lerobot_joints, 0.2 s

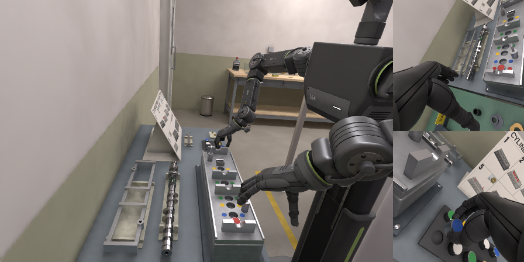R joints 56 81 -118 121 -12 -46 110, 327 -348 937, 0 0 -100, 99 -13 0, 22, tips 13 21 105, 20 55 105, 5 57 106, -8 33 52, -18 33 46. L joints 108 83 -121 113 102 -43 -26, 452 312 1152, 0 0 -100, -67 74 0, 81, tips 13 10 103, 18 -89 104, 3 -90 105, -11 -90 102, -24 -88 86. Torso joints 929. Base. Camera 679 625 1454, -19 -90 -40, -98 18 8
{"right_j1.pos": 55.7, "right_j2.pos": 80.6, "right_j3.pos": -118.2, "right_j4.pos": 121.1, "right_j5.pos": -12.3, "right_j6.pos": -45.6, "right_j7.pos": 110.0, "right_grip.pos": 27, "right_thumb_x.pos": 12.8, "right_thumb_y.pos": 21.2, "right_thumb_z.pos": 104.6, "right_index_x.pos": 19.6, "right_index_y.pos": 54.9, "right_index_z.pos": 105.0, "right_middle_x.pos": 4.8, "right_middle_y.pos": 56.8, "right_middle_z.pos": 105.9, "right_ring_x.pos": -8.1, "right_ring_y.pos": 33.4, "right_ring_z.pos": 51.9, "right_little_x.pos": -17.9, "right_little_y.pos": 33.4, "right_little_z.pos": 46.3, "left_j1.pos": 108.0, "left_j2.pos": 82.8, "left_j3.pos": -120.7, "left_j4.pos": 113.5, "left_j5.pos": 102.2, "left_j6.pos": -42.6, "left_j7.pos": -25.7, "left_grip.pos": 100, "left_thumb_x.pos": 12.7, "left_thumb_y.pos": 10.3, "left_thumb_z.pos": 103.3, "left_index_x.pos": 17.7, "left_index_y.pos": -89.0, "left_index_z.pos": 104.3, "left_middle_x.pos": 3.3, "left_middle_y.pos": -89.5, "left_middle_z.pos": 105.2, "left_ring_x.pos": -10.5, "left_ring_y.pos": -90.1, "left_ring_z.pos": 102.1, "left_little_x.pos": -23.7, "left_little_y.pos": -87.9, "left_little_z.pos": 85.7, "t1.pos": 928.8, "forward.pos": 0.0, "left.pos": 0.0, "turn_left.pos": 0.0}

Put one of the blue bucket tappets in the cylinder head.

{"right_j1.pos": 64.1, "right_j2.pos": 85.6, "right_j3.pos": -112.6, "right_j4.pos": 131.1, "right_j5.pos": 6.2, "right_j6.pos": -49.7, "right_j7.pos": 93.4, "right_grip.pos": 9, "right_thumb_x.pos": 13.3, "right_thumb_y.pos": 27.7, "right_thumb_z.pos": 103.0, "right_index_x.pos": 19.2, "right_index_y.pos": 52.7, "right_index_z.pos": 104.7, "right_middle_x.pos": 4.7, "right_middle_y.pos": 52.8, "right_middle_z.pos": 104.7, "right_ring_x.pos": -8.1, "right_ring_y.pos": 34.4, "right_ring_z.pos": 51.3, "right_little_x.pos": -17.8, "right_little_y.pos": 33.3, "right_little_z.pos": 46.1, "left_j1.pos": 108.0, "left_j2.pos": 82.6, "left_j3.pos": -120.7, "left_j4.pos": 113.3, "left_j5.pos": 102.3, "left_j6.pos": -42.5, "left_j7.pos": -25.7, "left_grip.pos": 100, "left_thumb_x.pos": 12.6, "left_thumb_y.pos": 10.3, "left_thumb_z.pos": 103.3, "left_index_x.pos": 17.8, "left_index_y.pos": -89.0, "left_index_z.pos": 104.3, "left_middle_x.pos": 3.3, "left_middle_y.pos": -89.5, "left_middle_z.pos": 105.2, "left_ring_x.pos": -10.6, "left_ring_y.pos": -90.1, "left_ring_z.pos": 102.1, "left_little_x.pos": -23.7, "left_little_y.pos": -87.9, "left_little_z.pos": 85.7, "t1.pos": 928.7, "forward.pos": -0.1, "left.pos": 0.1, "turn_left.pos": 0.0}
